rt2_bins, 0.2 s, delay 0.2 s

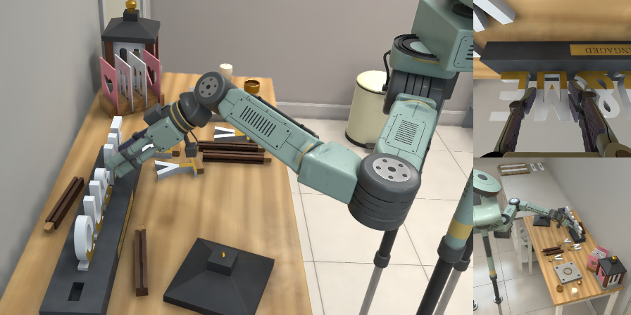R 831 67 894, 78 -2 -63, 3 100 1, 57. Base. Camera 673 947 1489, -7 -83 -55, -100 4 7

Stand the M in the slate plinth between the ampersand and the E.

0 128 128 128 128 128 128 102 128 128 128
